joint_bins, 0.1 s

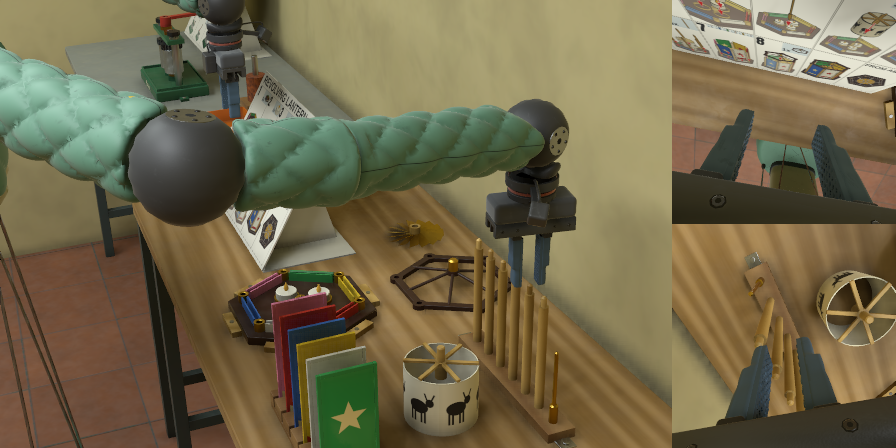R joints 84 64 -94 84 -92 80 -59, 825 -575 240, 0 0 -100, -98 18 0, 22. L joints 83 57 -92 127 -98 86 -110, 606 223 272, 0 0 -100, 0 -100 0, 50. Torso joints 779. Base. Camera 192 -1670 920, 28 86 -43, 94 -33 -4

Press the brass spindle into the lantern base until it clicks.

125 126 126 120 129 123 122 52 128 128 128 128 128 128 128 117 127 128 128 128
